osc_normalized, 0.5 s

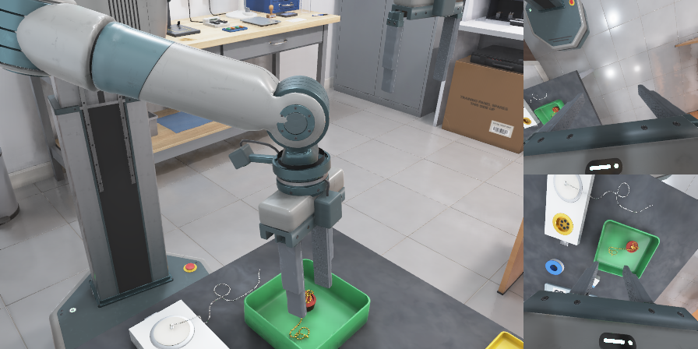R 757 88 100, 11 5 -99, -39 92 0, 58. L 546 474 283, 0 0 -100, 0 100 0, 128. Camera 1122 -202 545, -75 44 -49, 50 86 0

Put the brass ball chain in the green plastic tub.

[0.002, -0.002, 0.207, 0.003, 0.003, 0.000, -0.26, 0.000, 0.000, 0.000, 0.000, 0.000, 0.000, -1.00]
